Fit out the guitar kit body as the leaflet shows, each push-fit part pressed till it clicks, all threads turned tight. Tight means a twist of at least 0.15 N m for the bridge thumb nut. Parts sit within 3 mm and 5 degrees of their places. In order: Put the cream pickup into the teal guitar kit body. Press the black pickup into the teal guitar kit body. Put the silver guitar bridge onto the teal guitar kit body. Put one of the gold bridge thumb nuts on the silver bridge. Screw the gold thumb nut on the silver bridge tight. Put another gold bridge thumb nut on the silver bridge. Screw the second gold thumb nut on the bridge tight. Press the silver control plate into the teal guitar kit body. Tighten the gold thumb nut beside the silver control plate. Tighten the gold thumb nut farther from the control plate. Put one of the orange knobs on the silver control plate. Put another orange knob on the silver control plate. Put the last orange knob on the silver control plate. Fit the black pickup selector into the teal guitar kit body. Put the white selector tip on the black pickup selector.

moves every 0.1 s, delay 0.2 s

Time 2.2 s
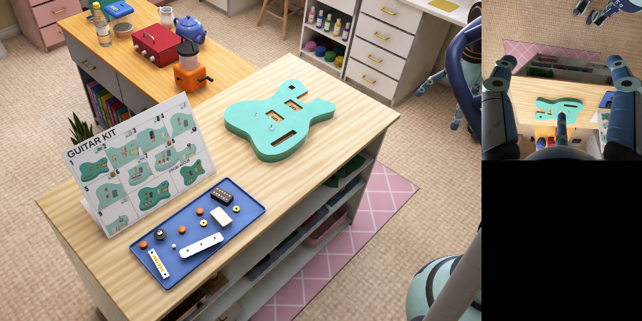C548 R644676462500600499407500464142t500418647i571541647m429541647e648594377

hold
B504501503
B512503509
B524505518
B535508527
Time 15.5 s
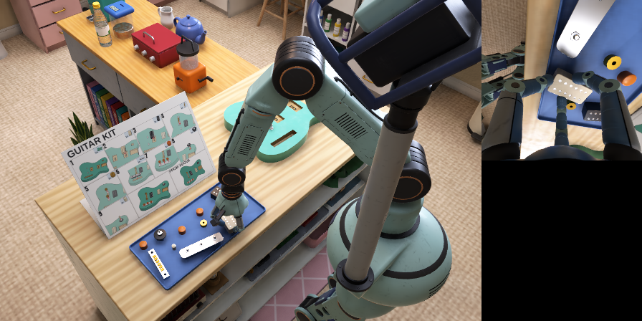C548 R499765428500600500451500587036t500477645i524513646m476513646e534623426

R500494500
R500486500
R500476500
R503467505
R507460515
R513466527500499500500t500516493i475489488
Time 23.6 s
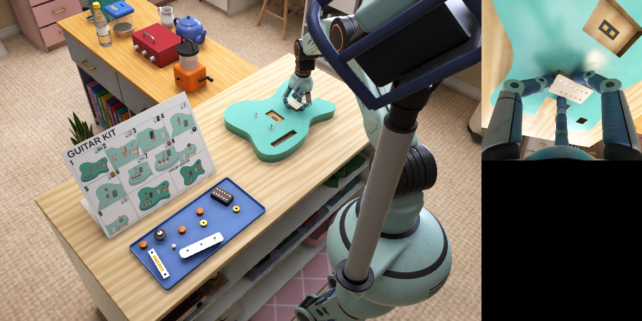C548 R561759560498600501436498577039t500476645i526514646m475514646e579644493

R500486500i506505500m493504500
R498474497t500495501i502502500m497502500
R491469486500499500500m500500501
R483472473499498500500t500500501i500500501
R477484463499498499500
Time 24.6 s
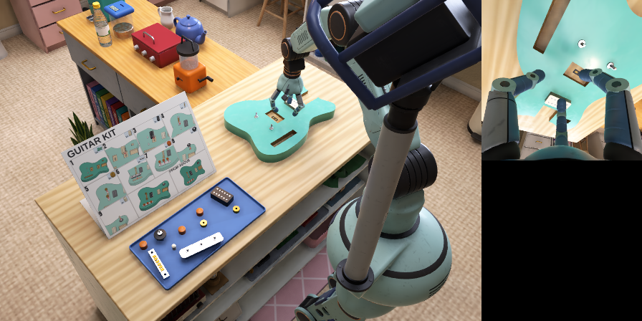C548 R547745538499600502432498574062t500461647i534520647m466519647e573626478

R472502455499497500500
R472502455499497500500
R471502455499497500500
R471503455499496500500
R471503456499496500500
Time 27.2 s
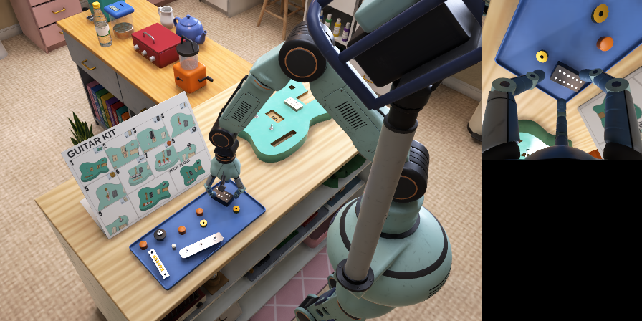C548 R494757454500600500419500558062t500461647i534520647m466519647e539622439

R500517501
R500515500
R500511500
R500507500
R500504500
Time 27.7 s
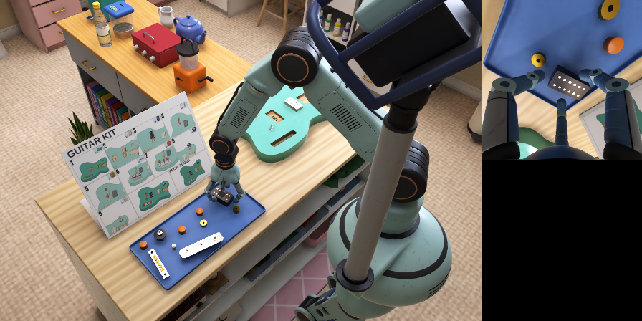C548 R494764454500600500419500558062t500461647i534520647m466519647e536626440

hold
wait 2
Rt500505500i495497500m505498500
hold
Rt500505500i495497500m505497500
Rt500505500i495497500m505497500
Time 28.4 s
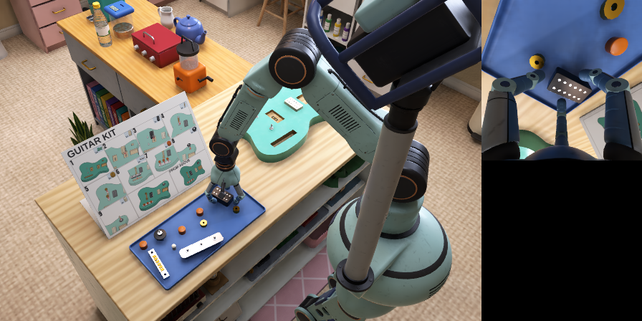C548 R494765454500600500419500558060t500463647i533519647m467519647e535628441

Rt500505500i495497500m505497500
Rt500505500i495497500m505497500
Rt500505500i499500500m505497500
Rt500505500m501500500
Rt500501500i498499499m502499499
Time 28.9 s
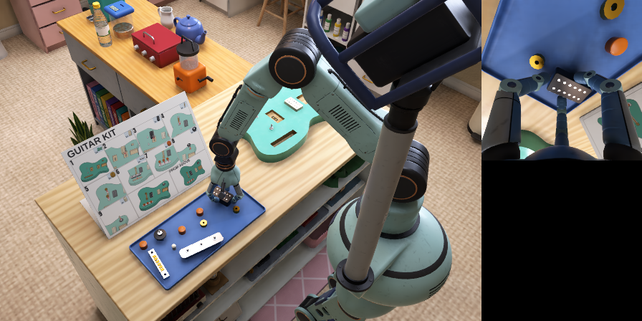C548 R494765454500600500419500558043t500471647i526515647m474515647e535628441

Rt500507497i488493495m511494495
R500500500t500514494i479487490m521488490
Rt500516493i477487489m523487489
Rt500513495i481490492m519490492
Ri481491492m518491492
Rt500512495
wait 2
R500496500
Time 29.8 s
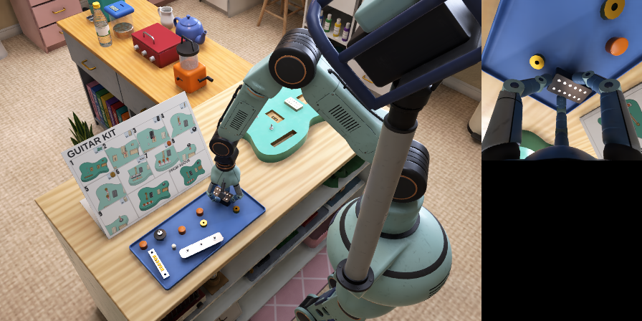C548 R494765454500600500419500558037t500475646i525513646m476513646e535628441

R500490500
R500480500
R501470502
R506463511500501500500t500514494i479490491m521490490
R511462522500502500500t500516493i476489489m523489489
R518473535500503500500t500518492i474488487m525487487
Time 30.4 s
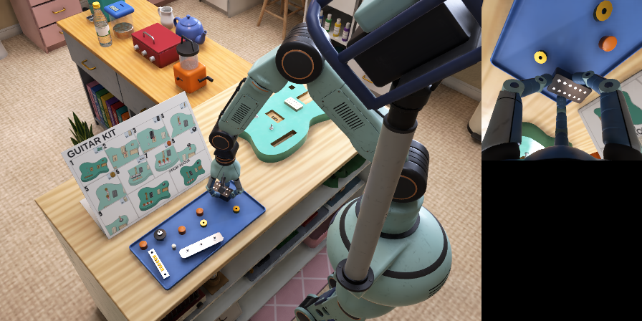C548 R494757454500600500419500558037t500475646i525513646m476513646e539622439

R524488545500503499500
R526496549500504499500
R525497550501504500500m526487487
R526497550501504500500
R526497550501504499500
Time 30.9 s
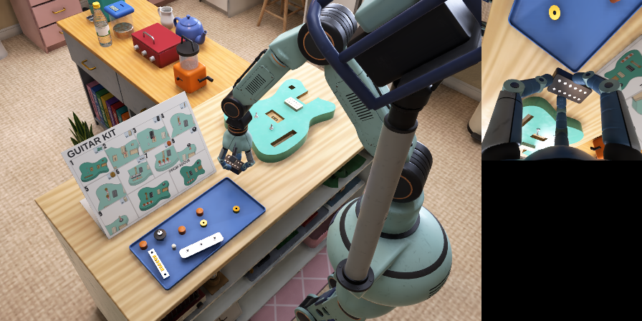C548 R504745474500600499422500563037t500476646i524514646m476513646e551615446

R526497550500504499500
R525497549500504500500
R526497550501505500500
R526497549501504499500
R526497550501504499500
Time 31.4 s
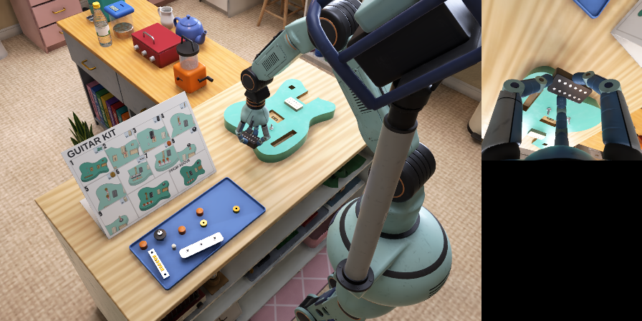C548 R518744501500600499427500569037t500476646i524514646m476513646e559618459

R526497550501504500500
R526497550501504500500m526488487
R526498549501504500500
R524506546501504500500
R521516540501504500500
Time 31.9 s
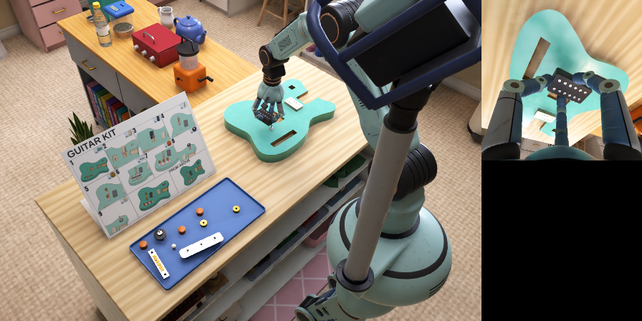C548 R532742528500600499433500574037t500476646i524514646m476513646e566623472

R513522525
R504522509
R500516501
R500509499
R500504499i474488488
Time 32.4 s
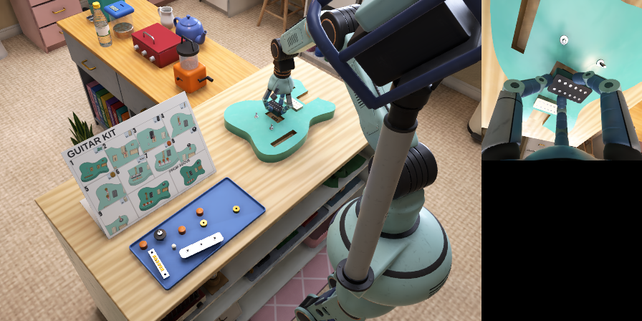C548 R541750545500600500436500577037t500476646i524514646m477513646e569634483

hold
hold
hold
R500502498504500499500
R501505497508501498500i473489487m527489487
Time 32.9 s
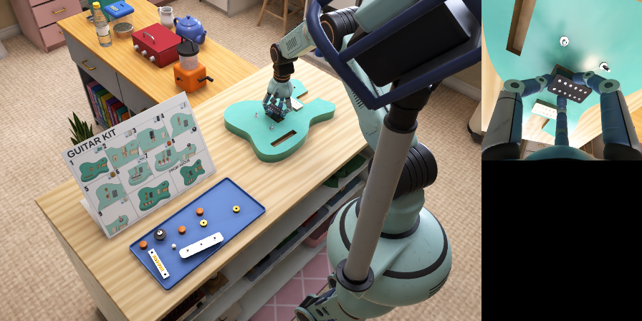C548 R541753545500600500436500577037t500476646i524514646m477513646e568635483

R501504498
R500502499502500500500
hold
hold
R500500500
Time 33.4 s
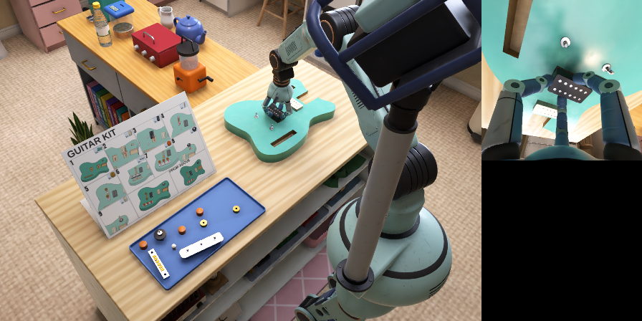C548 R541755544501600507437495577036t500477645i524515646m477514646e567634482

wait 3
R501501500501500500500
R501503500502500500500
hold
R500501498
R500501498
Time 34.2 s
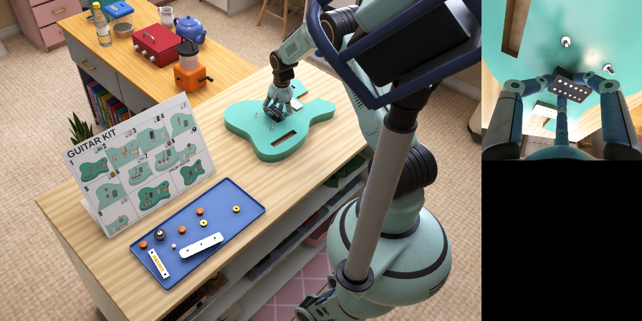C548 R541756545501600509437494577036t500477645i524515646m477514646e567634482

hold
R500501500498500501500
R500501501496500502500t500515493m528488486
R501502502496500502500
R501503502496500502500
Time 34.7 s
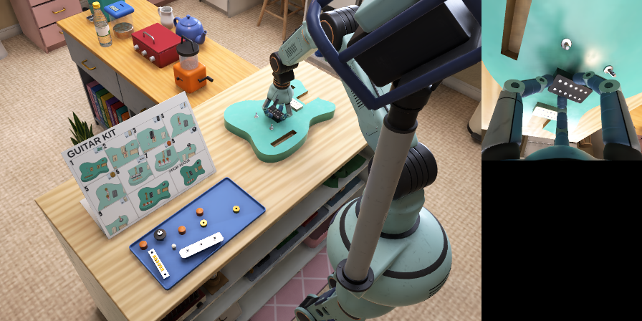C548 R541756544501600508437494577036t500477645i524515646m477514646e567634482

hold
hold
hold
R500502500t500524487i462482476m538482474
R500506501t500532481i455478465m545477464
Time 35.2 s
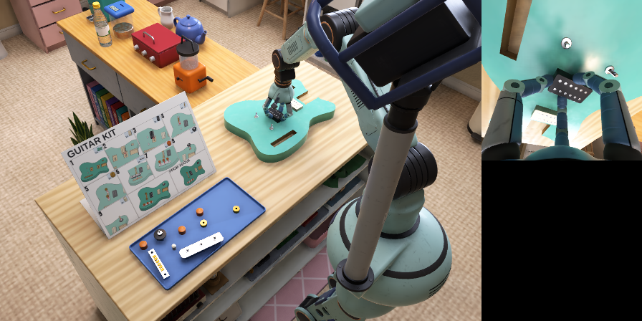C548 R541757544498600503437497578036t500477645i524515646m477514646e568636484

R500508501t500532480i455477464m545477462
R500508500t500531481i455477464
R500511500
R500514500
Rt500531480i457474465m542475465
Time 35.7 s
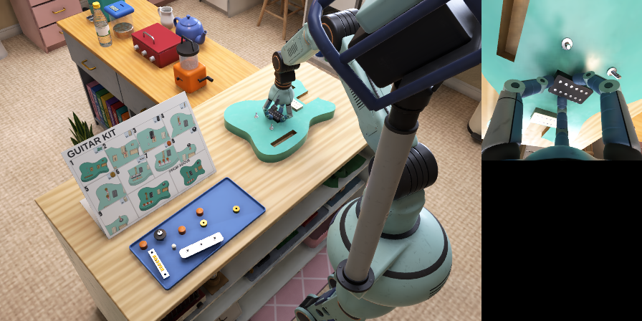C548 R542759544498600503437496578035t500478644i524515646m477514646e568637485

hold
R500510501
R500505500
R500504500
hold
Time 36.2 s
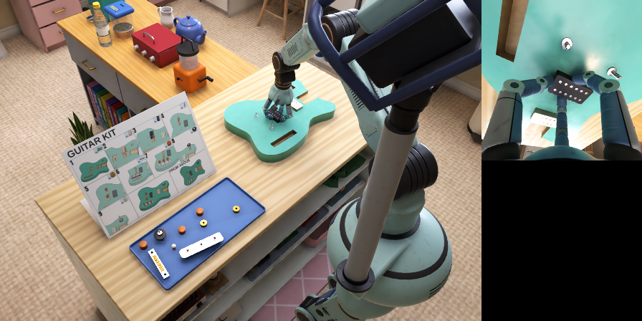C548 R541759545498600503437496578034t500478644i524513645m477513645e568638485

hold
R500501500
R500497500
hold
R500498500
Ri456478466
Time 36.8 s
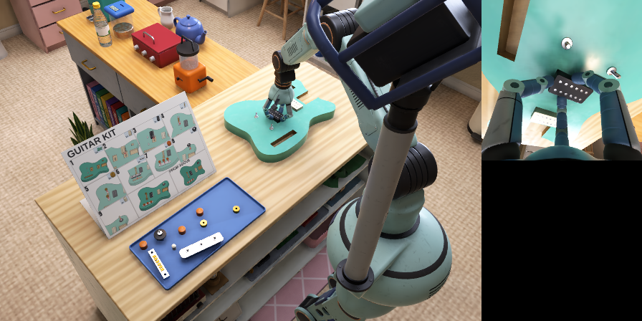C548 R542759545498600503437497578034t500478644i524512645m477513646e568637485

hold
hold
R500501500
R500502500
R500506500
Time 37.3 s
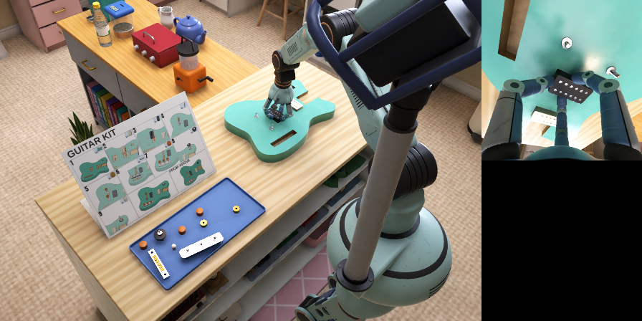C548 R542758545498600503437497578034t500478644i524513645m477513646e568637485

R500510500
R500513500
R500517500i457477466
R500518500
R500517500
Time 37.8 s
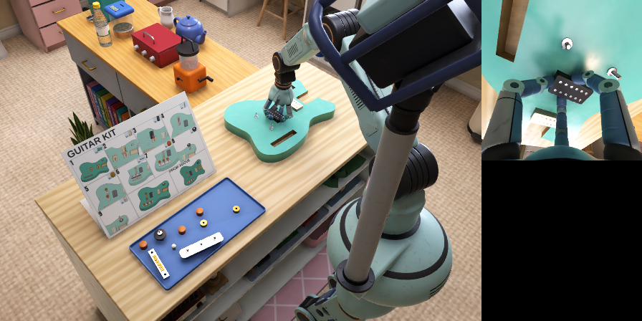C548 R542759545498600503437496577034t500478644i524512645m477513645e568638485

R500511500
R500505500
R500504500
hold
hold
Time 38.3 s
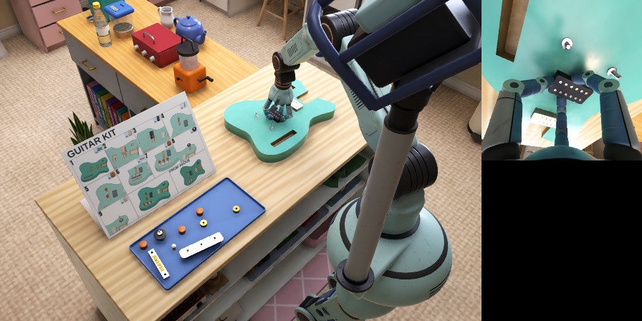C548 R542759545498600503437496578034t500478643i524512645m477513645e568637485

R500501500
R500498500
R500497500
hold
hold
hold
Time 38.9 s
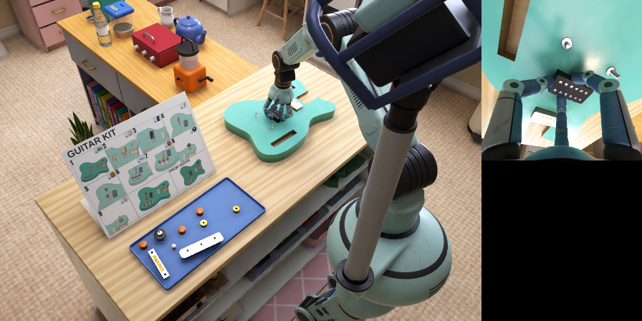C548 R541758545498600503437497578034t500478643i524512645m477513645e568637485

R500501500
R500502500
R500507500
R500512500
R500516500
R500521500
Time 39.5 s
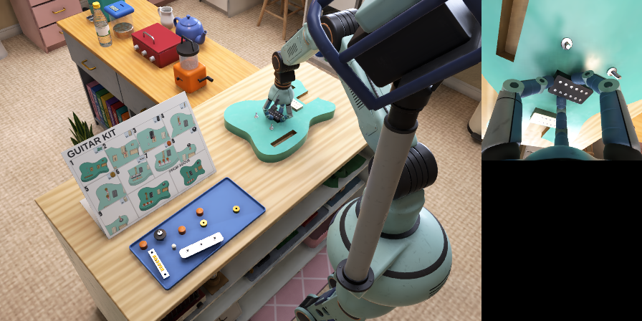C548 R541759545498600503437496578033t500478644i524512645m477512645e568638485

hold
R500520500
R500513500
R500505500
R500504500
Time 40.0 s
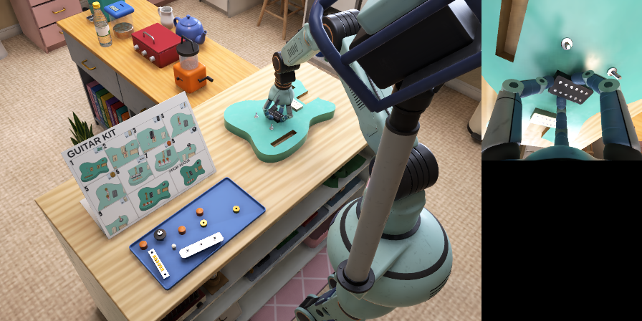C548 R541759545498600503437496578033t500478643i524512645m477512645e568638485

R500504500
hold
hold
R500500500
R500497500
hold
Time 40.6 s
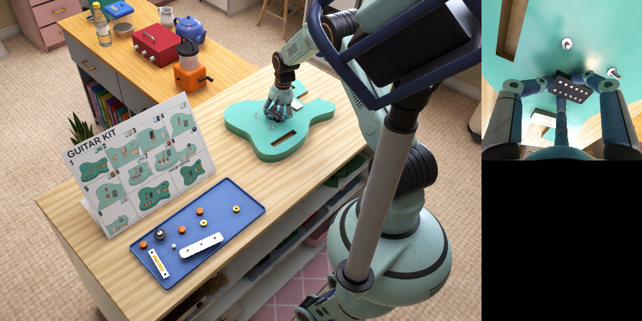C548 R541759545498600503437496578033t500478643i524512645m477512645e568637485

hold
hold
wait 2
R501501499501500501500
hold
hold
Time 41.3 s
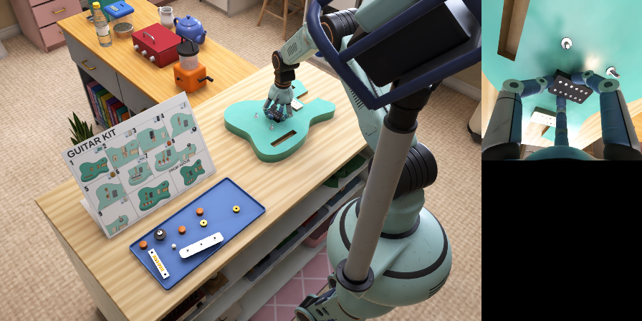C548 R541758545498600503437497578033t500478643i524512645m477512645e568637485

hold
Rt500517492i475487487m525486487
Rt500499500i499500500m501500500
Rt500498500i501501500m499501500
Rt500498500i501501500m499501500
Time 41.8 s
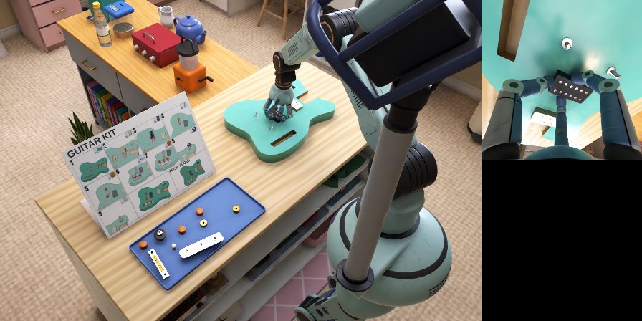C548 R542759544497600504437496578034t500478644i524512645m477512646e568637484

Rm500500499
hold
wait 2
R500499500i499500499
R500498500
R500497500
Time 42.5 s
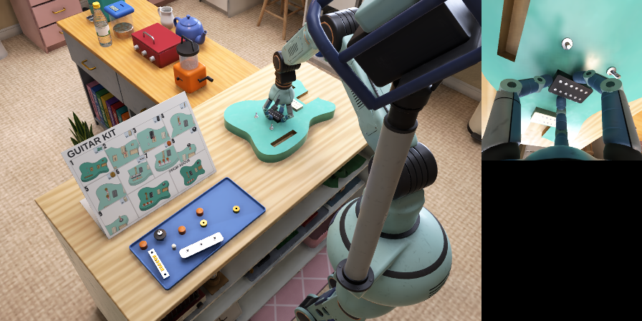C548 R542759544497600504437496578040t500475644i527513646m474514646e568637484

hold
hold
Rm502500500
hold
Rt500499503i501503501m499502501
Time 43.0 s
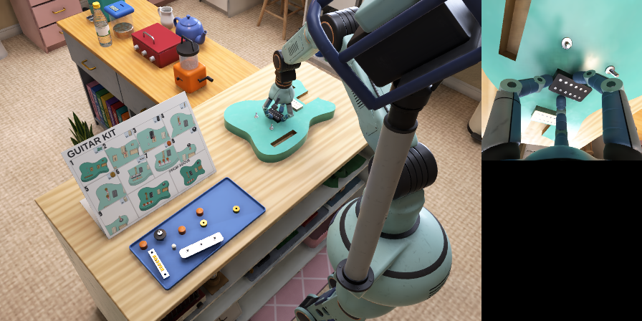C548 R542758544497600504437496578040t500475644i527513645m475514646e568636484

Rm498502501
Rt500500502
Rt500504500
Rt500505500
Rt500505500
Rt500506497i491495497m510495496
Rt500520489i473484487m528484486
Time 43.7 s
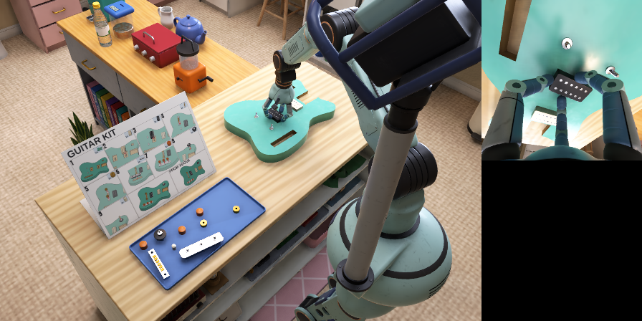C548 R542758544497600503437496578041t500477647i528516646m473515647e568636484

Rt500532479i460477472m540477471
Rt500533477i459477468m541477468
Rm540478469
Rt500532479i460478469
hold
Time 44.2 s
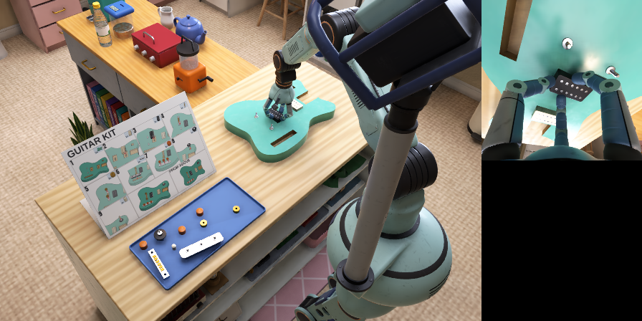C548 R542758544497600503437496577032t500480644i524513645m477512645e569636484

Rt500531480
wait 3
R499503501
R499507501
R499510501
R499512501
R499513501
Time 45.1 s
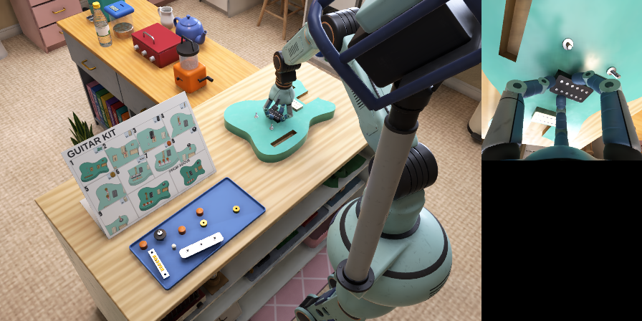C548 R542759544497600504437495577032t500480644i524513644m477512644e568636484

hold
R498509502
R498504502
R498502502
R498502502
hold
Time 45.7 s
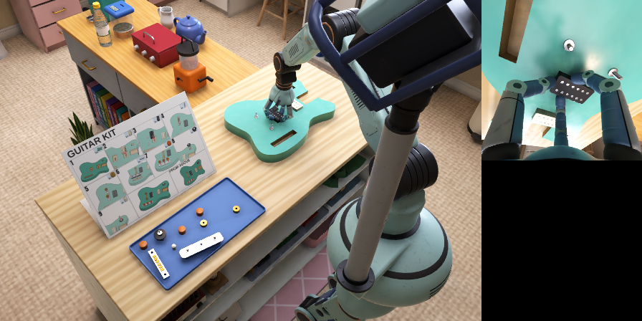C548 R542759544497600504437496577031t500481644i524511644m477511644e568637484

hold
R498500502
R498498502
R498497502
hold
hold
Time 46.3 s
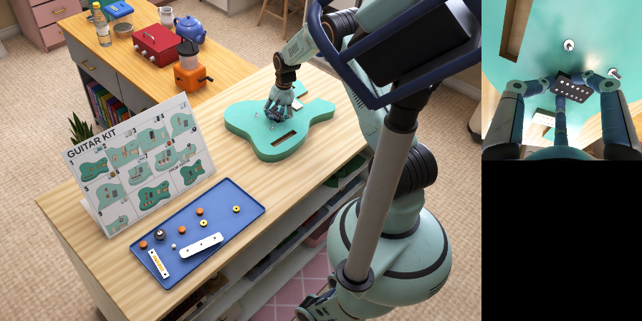C548 R542759544498600503437496578031t500481644i524511644m477510644e568637484

R499498502t500517491i477488488m523489488
R499499502t500501500i499500500m501500500
Rt500498500i501501500m498501500
R499498501t500497500i503502500m497502500
R499498501t500491500i505504500m495504500
R499495501t500489500i506506501m494506501
R500485500t500490501i503505501m497504501
R498474497500501500500t500495501i500502501m499503501
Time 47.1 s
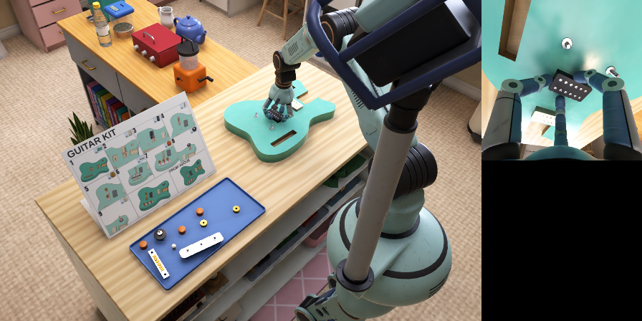C548 R542758544497600504437496578044t500473645i529514645m472513645e568636484

R491470485500505500500t500499501
R482473472499509500500m500501501
R476485462499512500500
R472496457499514500500
R471501455499515501500
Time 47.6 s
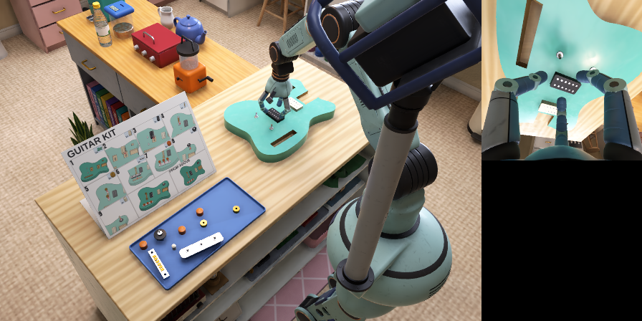C548 R536745536497600504444495583053t500466646i530517646m470517646e568627477

R471502455499515501500
R471501455498514501500
R471501455498514500500
R471502455499515500500
R471502454499515501500
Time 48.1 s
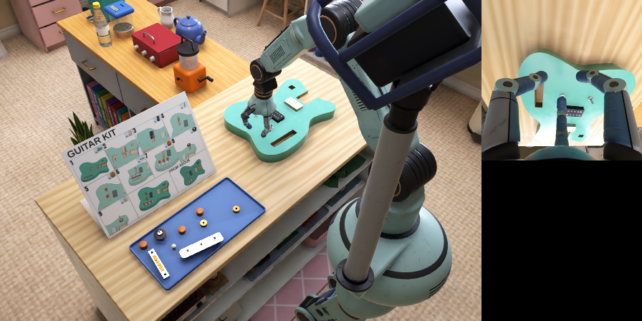C548 R521745512498600503469496595053t500466646i530517646m470517647e561620465

R471501455499515501500
R471501456498515501500
R471502455498515500500
R471502455499514500500
R471502455499514501500
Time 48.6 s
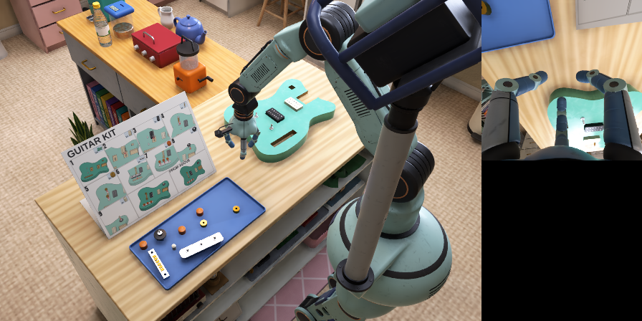C548 R505746487498600502497498600053t500466646i530517646m470517647e552618453

R471502455499515501500
R471502456499515500500
R471502456499515500500
R471502455498515501500
R471502455498515501500
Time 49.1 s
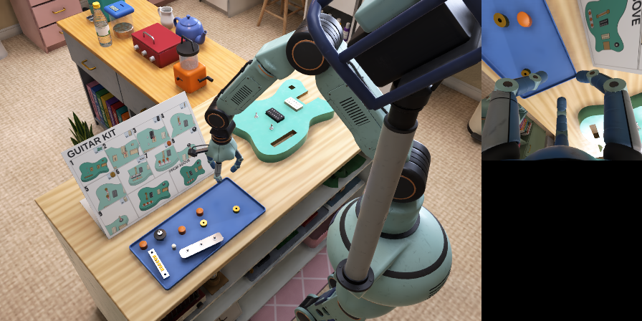C548 R489747462500600502525498597053t500466646i530517646m470517647e544619441

R472502455499514500500
R471502455499514500500
R470502455499515501500
R471502456499515501500
R471501455499515500500
